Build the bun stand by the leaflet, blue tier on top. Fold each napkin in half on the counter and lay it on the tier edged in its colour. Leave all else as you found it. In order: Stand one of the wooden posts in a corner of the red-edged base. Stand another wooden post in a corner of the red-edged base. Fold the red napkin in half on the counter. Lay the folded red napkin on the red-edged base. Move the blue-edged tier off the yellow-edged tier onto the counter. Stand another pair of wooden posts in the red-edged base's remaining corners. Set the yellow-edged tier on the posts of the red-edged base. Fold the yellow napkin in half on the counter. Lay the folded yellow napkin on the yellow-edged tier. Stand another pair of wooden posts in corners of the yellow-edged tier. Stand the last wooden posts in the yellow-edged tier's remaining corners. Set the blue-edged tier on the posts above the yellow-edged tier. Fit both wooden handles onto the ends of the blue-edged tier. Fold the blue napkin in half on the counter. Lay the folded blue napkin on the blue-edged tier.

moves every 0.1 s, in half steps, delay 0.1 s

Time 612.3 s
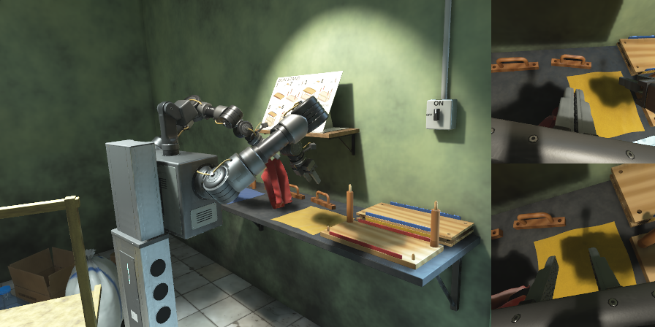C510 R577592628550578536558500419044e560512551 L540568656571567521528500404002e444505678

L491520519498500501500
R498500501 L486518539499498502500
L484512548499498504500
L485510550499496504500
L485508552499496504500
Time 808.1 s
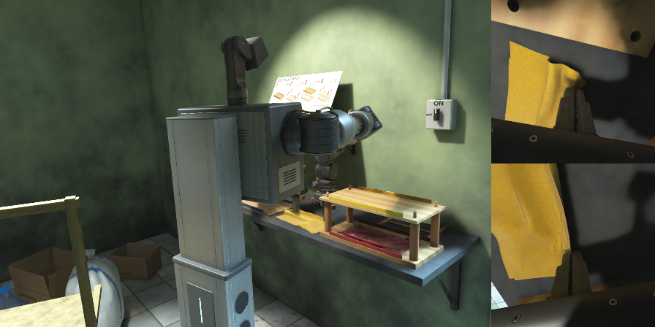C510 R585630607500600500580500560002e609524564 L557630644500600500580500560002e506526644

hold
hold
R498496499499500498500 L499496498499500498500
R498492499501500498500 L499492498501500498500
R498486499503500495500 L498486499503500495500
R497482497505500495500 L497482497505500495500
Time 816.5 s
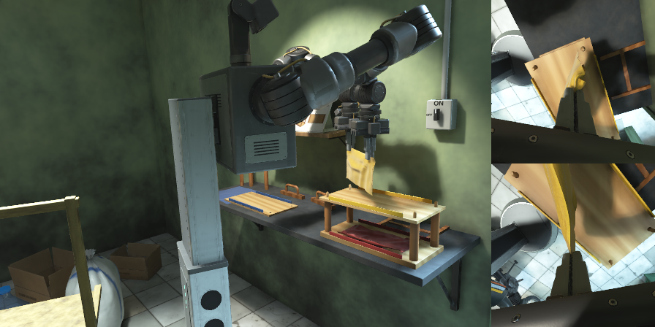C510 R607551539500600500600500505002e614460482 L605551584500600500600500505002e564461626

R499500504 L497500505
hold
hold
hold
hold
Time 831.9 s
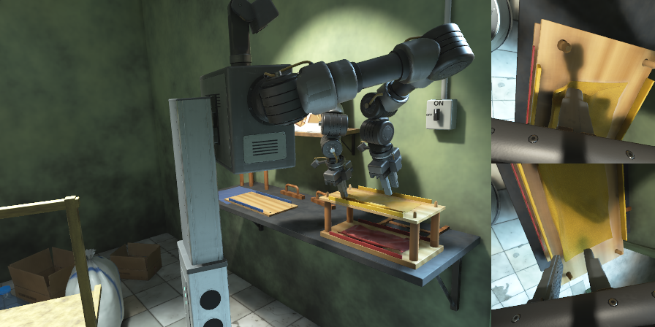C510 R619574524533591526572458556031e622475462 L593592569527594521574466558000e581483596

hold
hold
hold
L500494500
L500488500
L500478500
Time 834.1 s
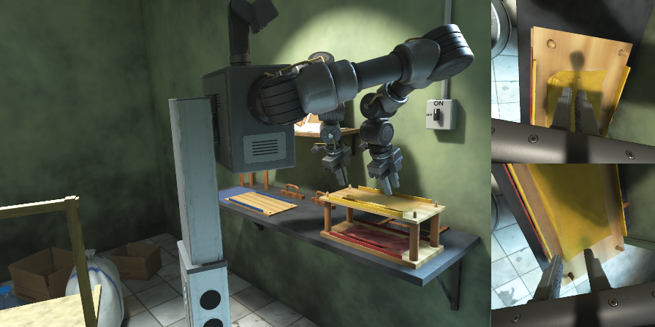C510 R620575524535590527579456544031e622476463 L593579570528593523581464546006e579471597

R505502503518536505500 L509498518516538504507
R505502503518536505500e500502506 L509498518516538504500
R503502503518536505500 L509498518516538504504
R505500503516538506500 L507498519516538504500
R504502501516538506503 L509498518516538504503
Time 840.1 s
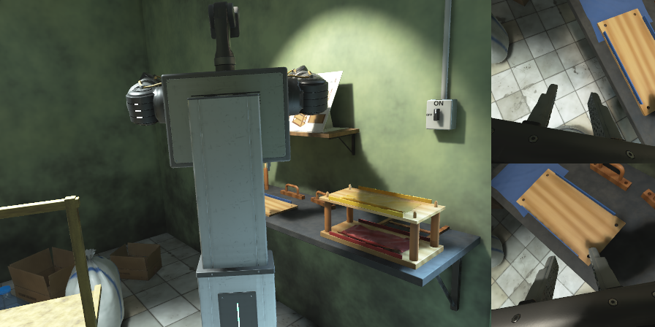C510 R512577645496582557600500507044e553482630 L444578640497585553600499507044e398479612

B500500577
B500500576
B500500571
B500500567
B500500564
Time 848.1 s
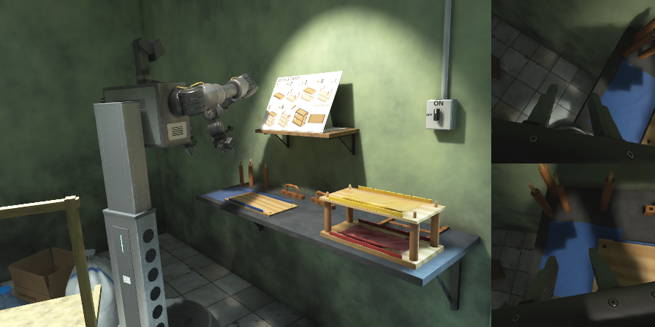C510 R483577737532582548583500444044e508482695 L427578774530585544583500444044e380479781

B500500471
R498500501 B500500479
B500500486
R497500503 L496500501
R499500502500498500500
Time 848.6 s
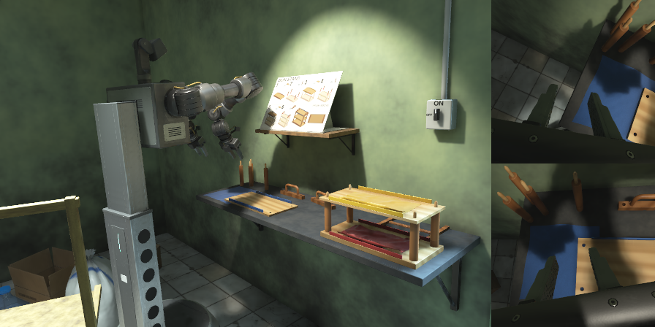C510 R491577728536582545578500437044e511482686 L438578770533585542578500437044e389479781

R498498501
hold
hold
hold
R509506510501504498500 L516506506501504498500
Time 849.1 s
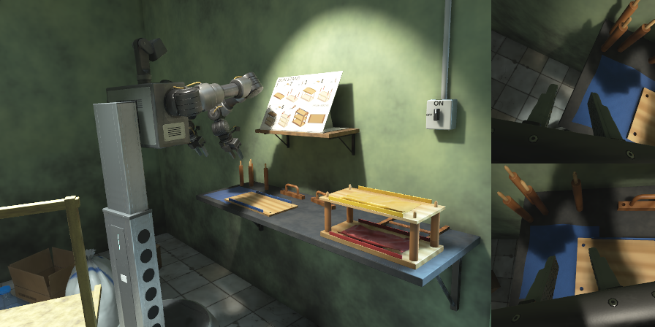C510 R490577729536582545578500438044e512482686 L438578771534585541578500437044e389479782

R521514523505510495500 L535512513503510495500
R533524539506516492500 L554522524505516495500
R543530550508520490500 L571526532508520492500
R548532555509524489500 L580530534508522490500e491544511
R550532553511524489500 L581528532508522490500
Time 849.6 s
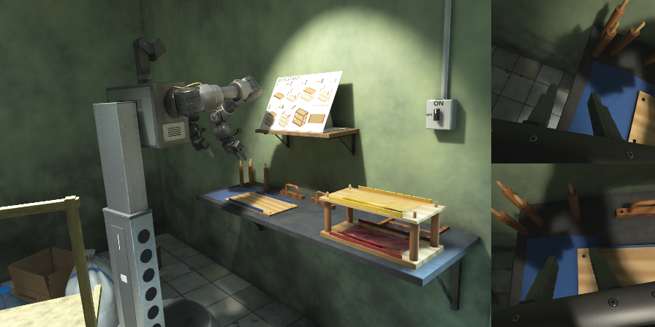C510 R498582737546578544570499429044e508489690 L450582776542581541570499429044e387488784

R550532553511524487500 L581528532509522489500
R549532551509522487500 L581528530509522487500e494556508
R548530553509522487500 L581528532509524487500e493558504
R547532551509522489500 L578528535508522490500e501554498
R544532548510518491500 L571530530506518490500
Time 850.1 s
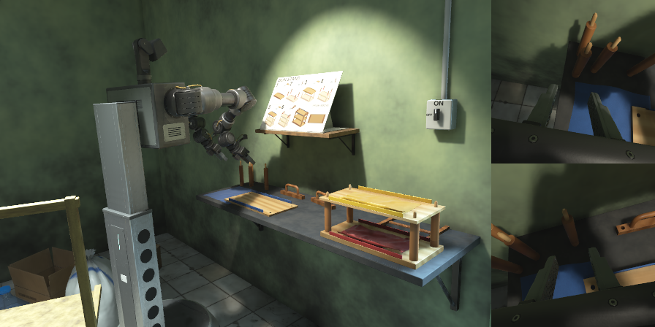C510 R511591752563568538552499415044e500501696 L472590785557573536554500416044e387500784

R544534540506514492500e485558504 L563534524504514493500
R544536531e505562488 L553536521
R543538521e510552485 L545538519501504498500e524546481
R537532515502500499500 L533534514e513544486
R524522512 L522524511e506538490
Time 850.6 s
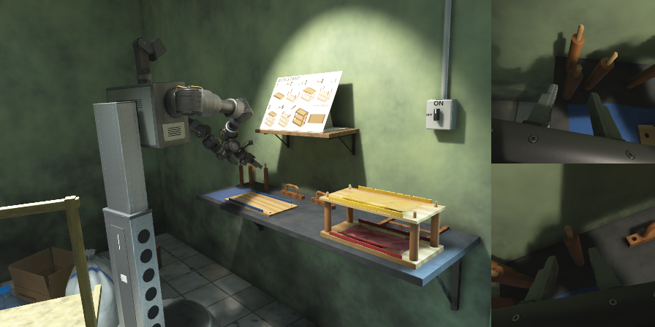C510 R522601759568564535546499411044e499513695 L485600791562571534548500412044e392511780

R510510508 L512512505
R503502503
hold
hold
hold
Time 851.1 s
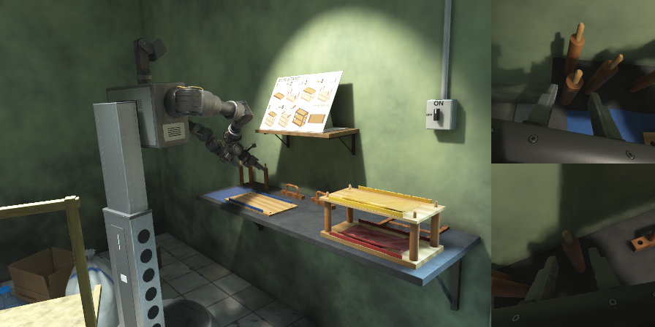C510 R524602760568564536547500412044e499514695 L487601791562571534548500412044e393514779

R505504505 L505506503
R513512509e504516493 L510514508
R522522513e502528491 L520524511
R530530512e498530492 L527532515
R533530516e493532496 L533534514
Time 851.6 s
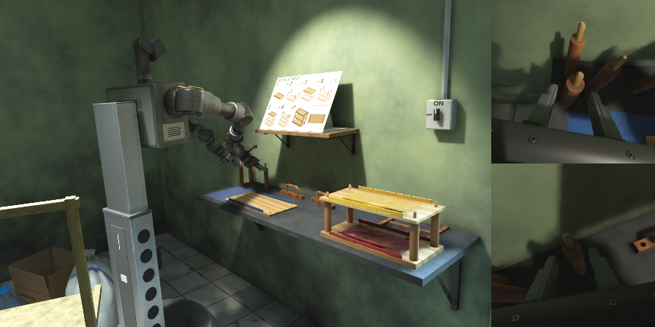C510 R527605762568564535546500411044e498519694 L489605793562571534548500412044e397518776

R531530516e491532496 L529534515
R525524514e494530493 L522526513
R517518510 L517518510
L510508506
R502504501
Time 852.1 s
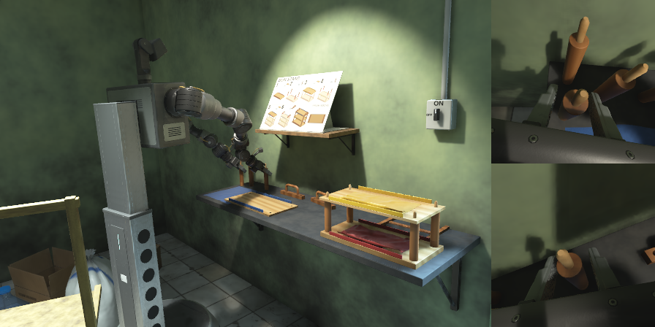C510 R534612766568564535546500411044e496525693 L496612797562571534548500412044e402524770

hold
hold
hold
R499498498500500500460 L500500500500500500460
R499498498500500500460 L500500500500500500460
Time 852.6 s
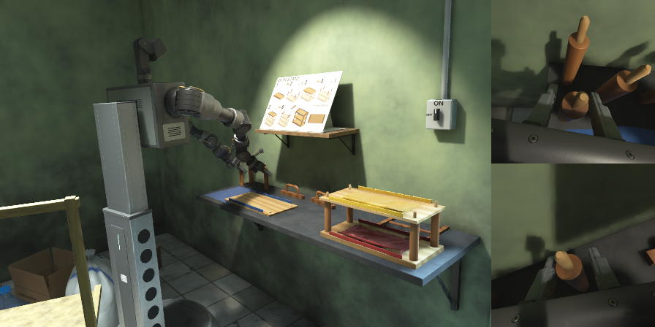C510 R534612766568564536547500412044e496525693 L496612797562571534548500412039e402524770

R500500500500500500460 L500500500500500500461
R500500500500500500460
hold
hold
R500500500
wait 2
R500496500 L500496500
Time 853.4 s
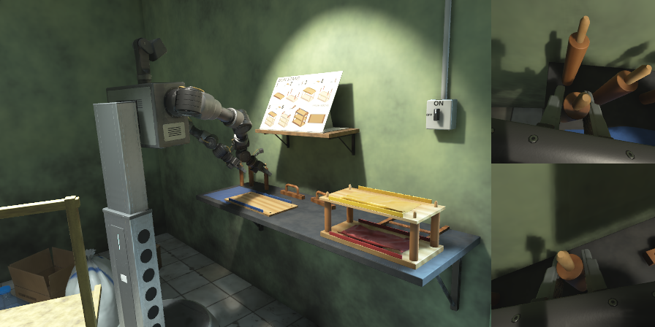C510 R534612766568564536547500412025e496525693 L496612797562571534548500412025e402524770

R500494500 L500492500
R500488500 L500486500
R498486499 L498482499
R489482489500496500500 L490480494
R473480478500492500500 L480480487500498500500
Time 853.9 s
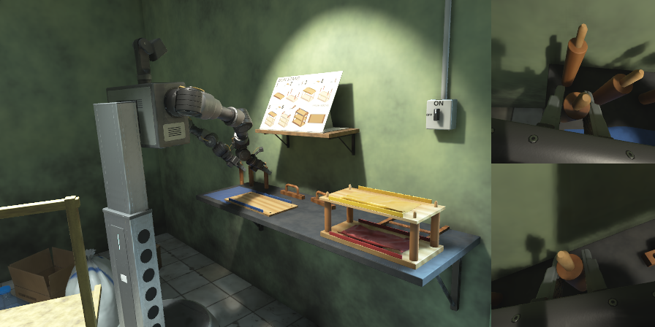C510 R533609765567564536548500412025e499523693 L495609796562571534548500412025e401522772

R457478464500486500500 L466478480
R446476455500480500500 L456476475500496500500
R439476451500478500500 L451476474
R436476449500478500500 L451476472500496500500
R437478451500478500500 L451480474500496500500
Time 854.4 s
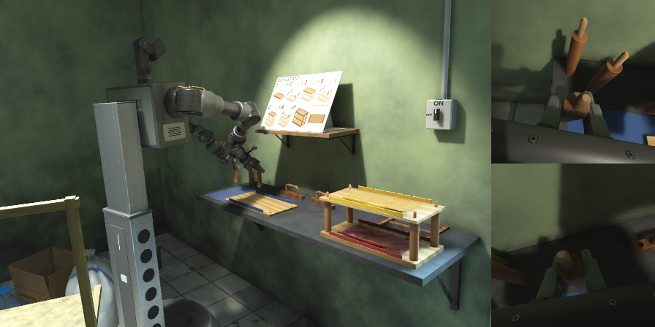C510 R520603754561564547561500421025e510514686 L485603790561571536551500414025e392515779

R440476448500478500500e526474482 L451478474500496500500
R447470452500478500500 L446472476500494500500
R459464457500478500500 L439466475500492500500e463472523
R472456460498480501500 L432456479500490500500e461464523
R482450464498480501500 L426450481498488501500
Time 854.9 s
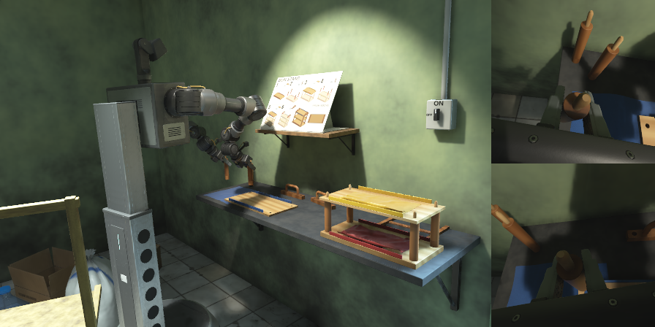C510 R507593742550564558576500435025e517506681 L468594784559570540557500418025e382509785

R487444466500482500500 L422446482498486501500
R489444466500482500500e540462456 L422446482500484500500
R487446466500480500500e543468447 L423444484501484502500
R489448468500480500500e541466445 L425446483501486502500
R491454474500484500500e528468457 L438456486501488502500
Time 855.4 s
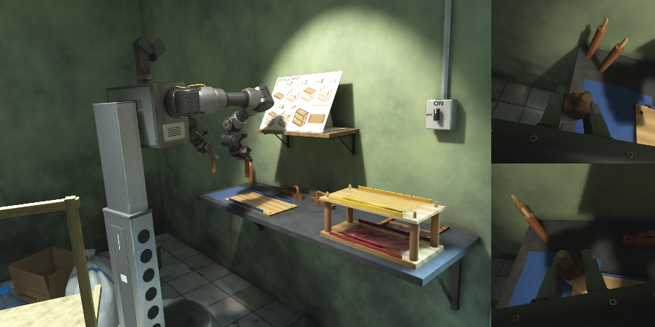C510 R504580733539564566586500449025e526496670 L448580779554571546566499425025e373500789

R492466479500490500500e518478468 L454468490501490502500
R495482491500494500500e510486483 L474484497
L490494503500496500500
R500502500 L499504502
hold
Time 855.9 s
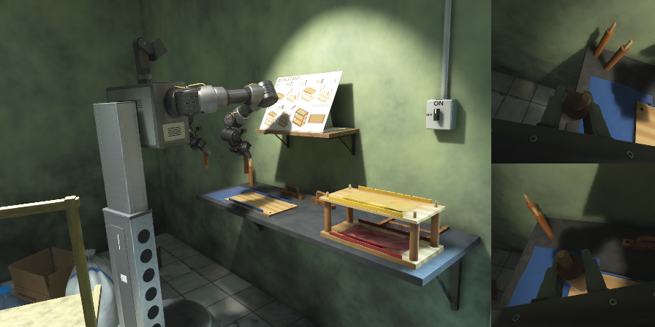C510 R503577731537564567588500452025e529493666 L444577778552571548569499427025e374495789

hold
hold
R500498500 L499498498
R500490500e500490500 L500490500e502488499
R500472500e500474500 L500474500e502472499
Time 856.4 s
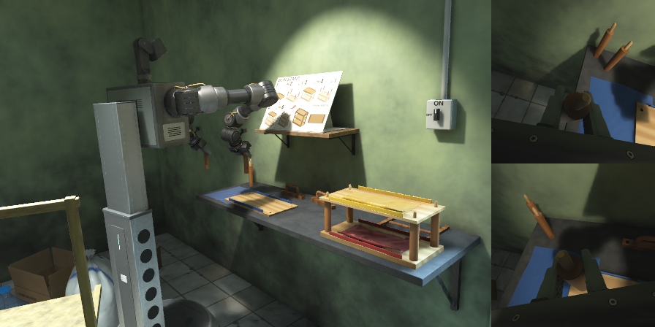C510 R503576731537564567588500452025e529492666 L444576778552571549569499428025e375495789

R500456500e500458500 L500456500e502456499
R499446498e499448502 L499444498e502448499
R499450498e499452502 L499448498e502452499
R498458499e499460502 L500458500e502460499
R500466500e501464502 L500466500e500464500
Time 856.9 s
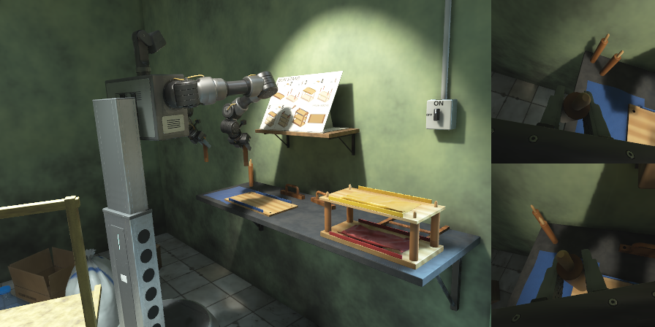C510 R503564731537564567588500452025e529481666 L444565778552571549569499428025e375483789

R500472500e501468498 L500472500e498468501
R500484500 L500484500
hold
hold
hold
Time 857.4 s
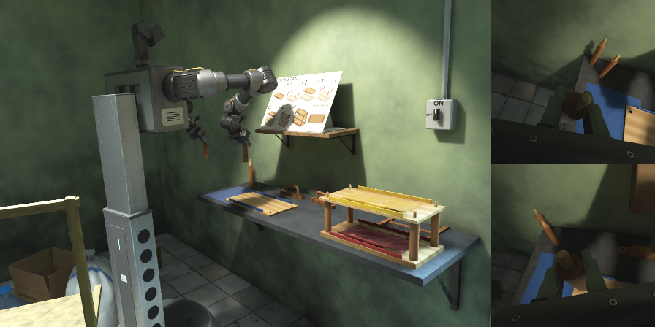C510 R503561731537564567588500452025e529477666 L444561778552571549569499428025e375479789

hold
hold
B500500498
B500500494
R500500500 B500500489
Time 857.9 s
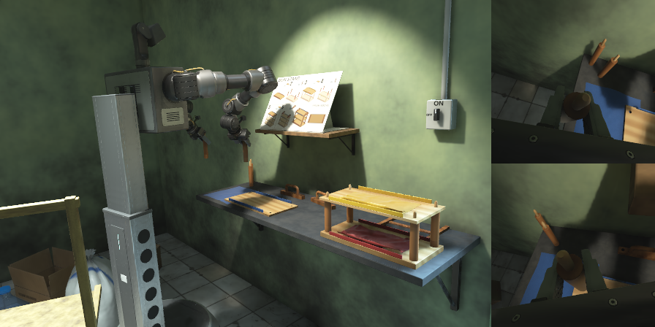C510 R504560731537564567588500452025e529477665 L445561778552571548568499427025e376479789

B500500483
B500500476
R501500498 B500500470
B500500465
R501498496 L501500498 B500500460
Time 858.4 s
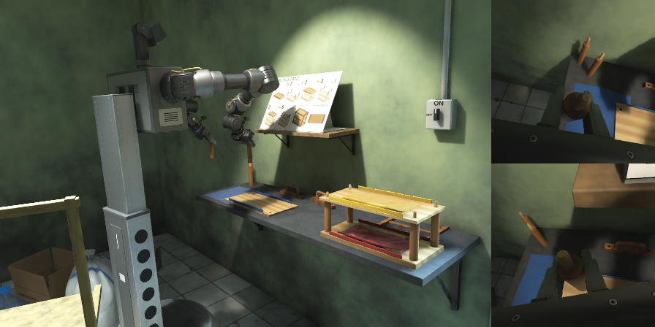C510 R513561717544564562582500442025e530477652 L459561771557571542560499420025e389479789

B500500454
B500500449
L501498498 B500500445
B500500440
B500500435
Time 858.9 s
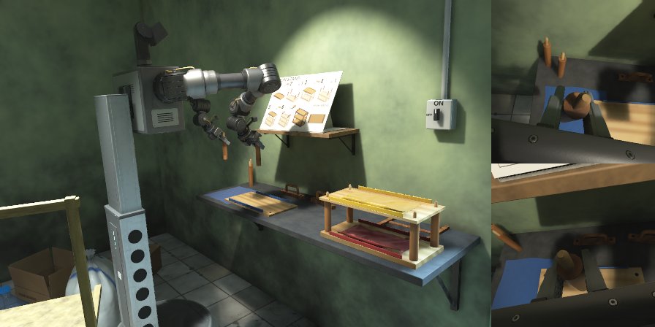C510 R524561694554564554570500429025e529477624 L480561756563571532545499411025e417479786

R501500498 B500500431
B500500427
B500500425
B500500421
R498498499 B500500419
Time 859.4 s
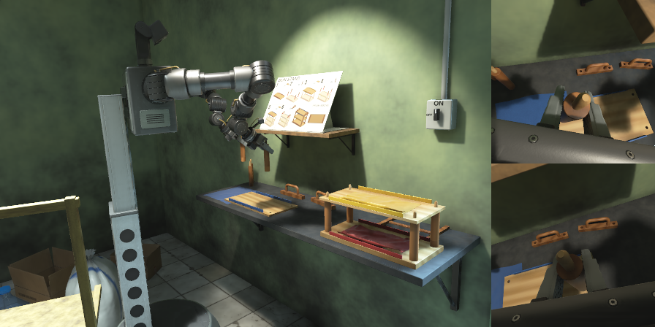C510 R532561655567564537549500413025e519477585 L507561726569571513520499402025e454479772

L499498498500502500500 B500500416
B500500417
B500500414
B500500413
B500500412
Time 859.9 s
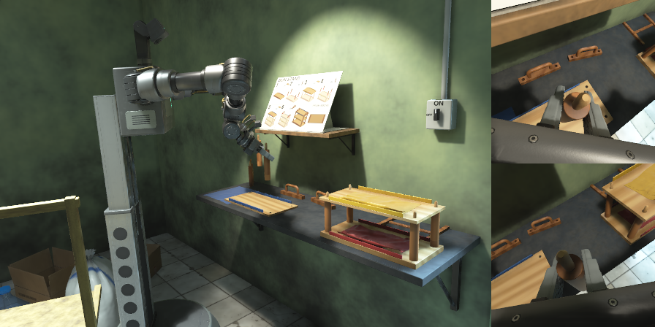C510 R527561604576564512516500401025e494477547 L528561680570571488484499401025e491479745

B500500412
B500500413
B500500414
B500500415
B500500415
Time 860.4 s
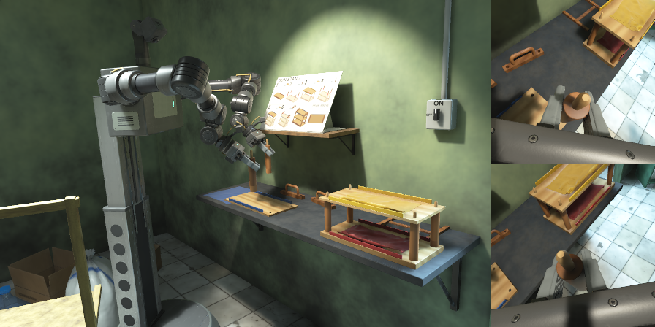C510 R507561562575564487484500401025e457477518 L532561633562571467453499411025e517479706

B500500419
B500500420
B500500422
L499500502 B500500427
B500500431
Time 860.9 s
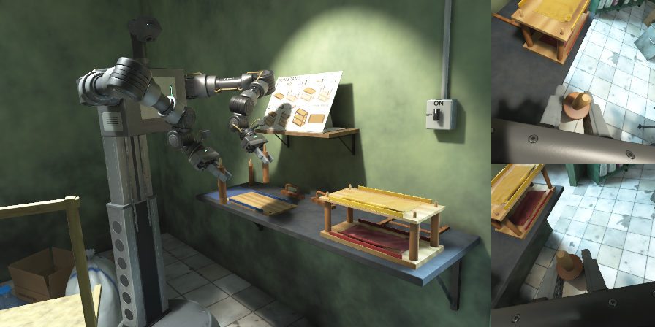C510 R481561533570564469459500409025e418477503 L524561596552571452432500426025e530479666

B500500434
B500500438
B500500443
B500500447
R501500502 L501498502 B500500453
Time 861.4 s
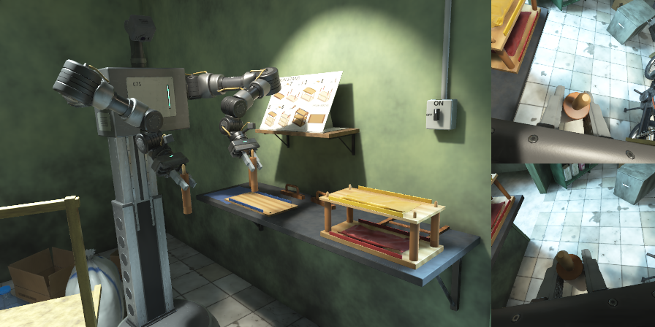C510 R454561515561564454440500420025e386477499 L510561566540571442418500443025e531479634

B500500457
B500500463
R502498501 B500500468
L501500502 B500500475
B500500481
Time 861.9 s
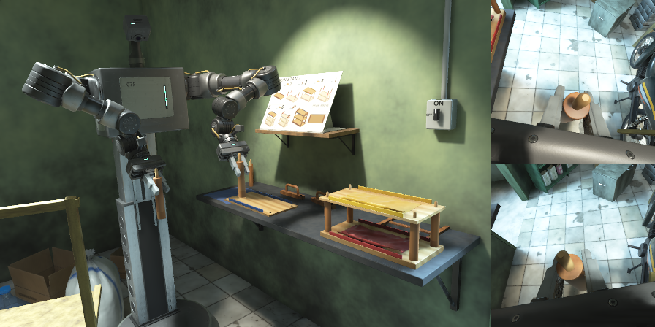C510 R437561507554564446430500429025e367477501 L499561551532571437411500455025e528479615

B500500487
R502500501 L503500503500498500500 B500500493
B501500498
B504500500
B509500500
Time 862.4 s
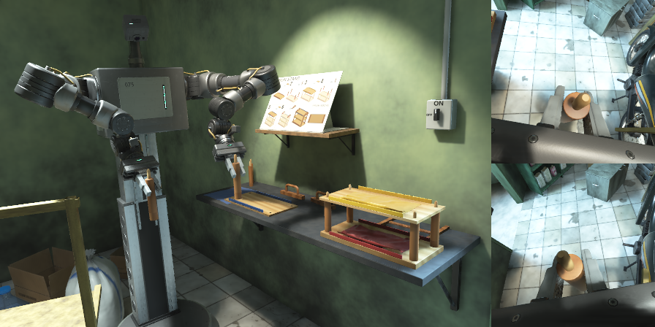C510 R434560506553564445428500431025e364477501 L497561548531571436410500456025e528479611

B515500500
B521500500
B526500501
B531500501
B536500501
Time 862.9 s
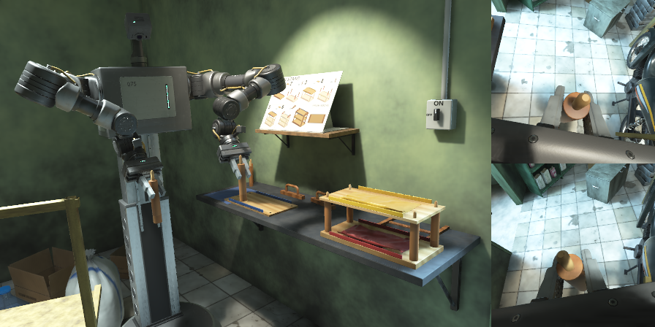C510 R441561496553564445428500431025e371477491 L503561538531571436410500456025e534479601

B541500500
B545500500
B549500500
B553500500
B557500500
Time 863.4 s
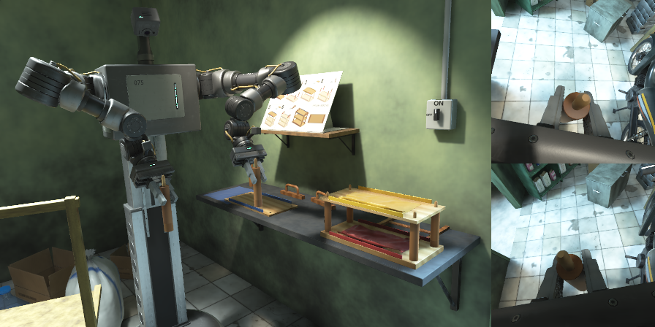C510 R454560475553564445428500431025e384477470 L517561518531571436410500456025e548479580

B560500500
B563500500
B565500500
B569500501
B571500501
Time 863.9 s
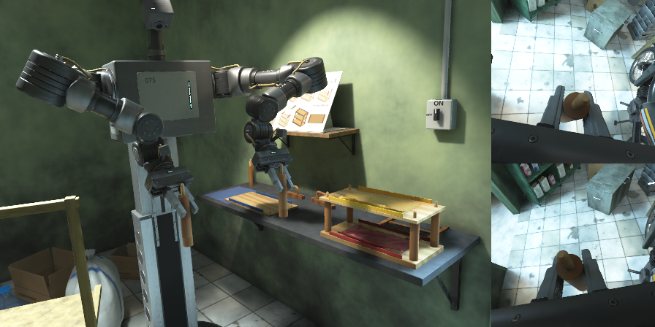C510 R473560447553564445428500431025e403477442 L536561490531571436410500456025e567479552

B570500500
B572500500
B572500500
B574500500
B572500500
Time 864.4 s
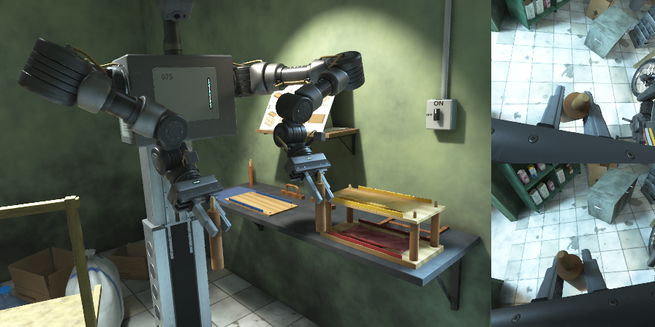C510 R495561415553564445428500431025e425477410 L557561458531571436410500456025e588479520

B572500501
B571500501
B570500500
B568500500
B566500500
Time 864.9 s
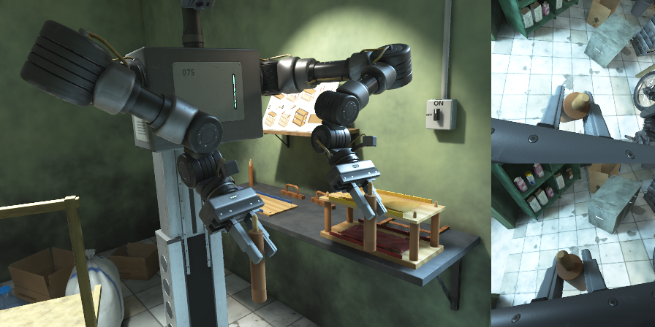C510 R518561381553564445428500430025e446477379 L581561424531571436410500456025e609479489

B562500501
R499498502 B560500500
B557500500
B553500500
B549500501
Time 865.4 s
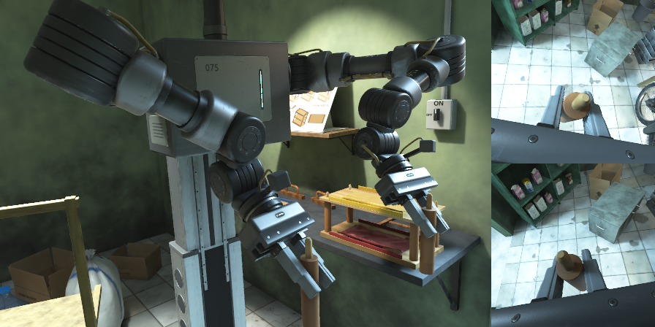C510 R535561356553564445428500430025e463477353 L598561398531571437410500456025e627479464

B545500500
B540500500
B535500500
B530500500
B525500500
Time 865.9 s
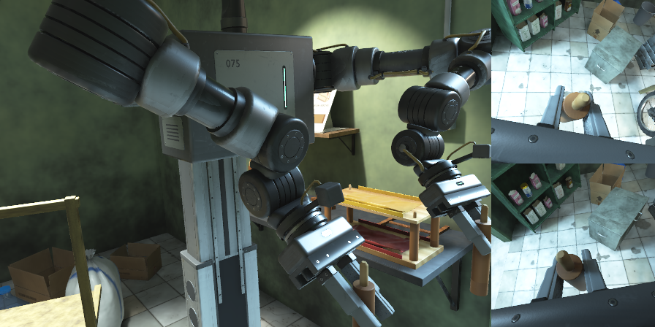C510 R545561341553565445428500430025e475477336 L608561383531571437410500456025e638479446

B521500500
B516500500
B510500500
hold
B500500503
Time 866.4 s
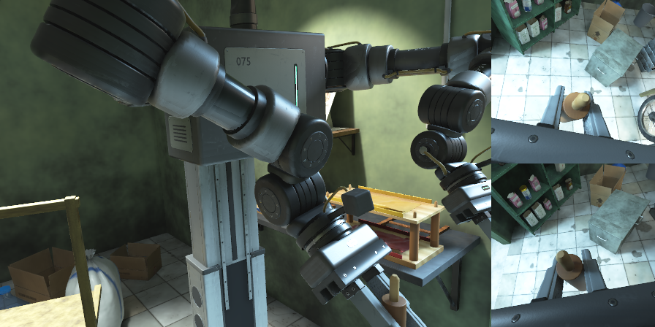C510 R550561334553565445428500430025e479477330 L612561377531571437410500456025e642479440

B499500509
B500500516
B500500522
R506502498 B500500529
B500500536
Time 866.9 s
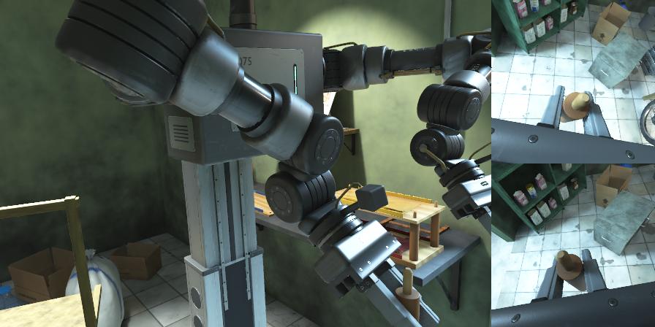C510 R558561338557564449433500426025e488477329 L617561385535571439413500450025e644479450

L501498504 B500500542
B500500548
B500500553
R501498502 B500500558
R502500501 B500500563
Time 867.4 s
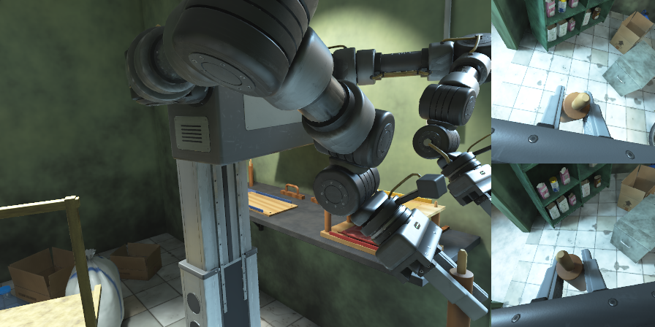C510 R584561353566564461449500414025e515477329 L633561411547571447425500433025e646479476

L501500502 B500500568
B500500573
B500500577
B500500579
B500500582
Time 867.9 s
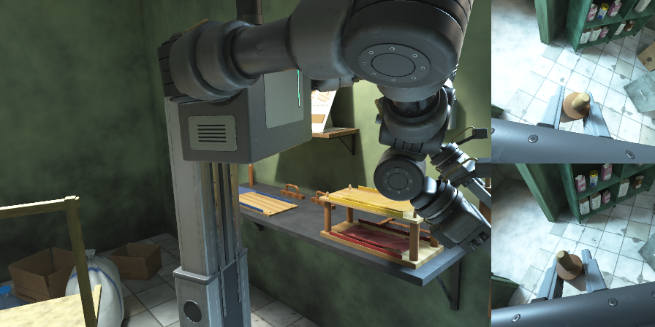C510 R614561381574564481475500403025e553477338 L645561450559571462446500416025e640479515

B500500583
B500500586
R499498502 B500500586
R499498502 L499498502 B500500588
B500500586
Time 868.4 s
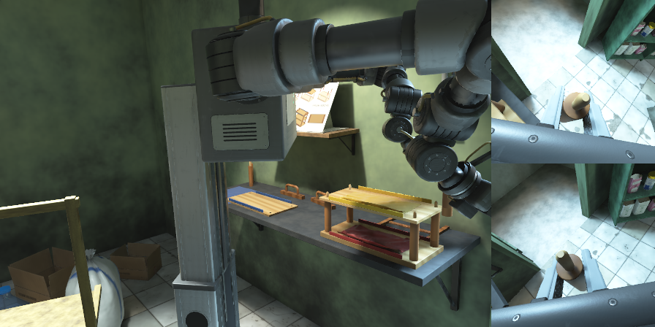C510 R636561417576564502503500400025e593477362 L646561492568571480473500404025e620479557

B500500586
B500500585
B500500583
B500500580
B500500579
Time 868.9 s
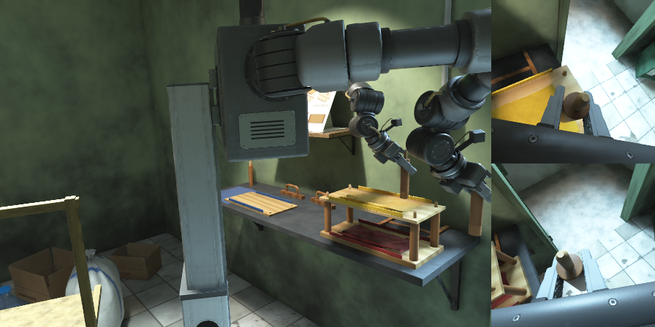C510 R646561461572564526534500406025e622477395 L633561535571571502503499400025e588479589

B500500576
B500500571
L499500498 B500500568
B500500564
B500500558
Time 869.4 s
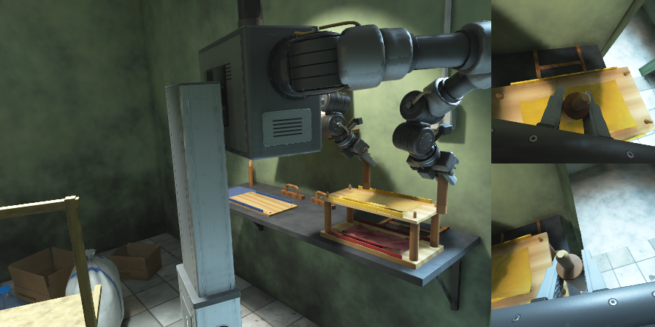C510 R645561499563564544557500418025e638477430 L612561568568571520529499404025e555479608

B500500553
R501500498 B500500548
B500500541
R501500496 L501498498 B500500535
B500500529
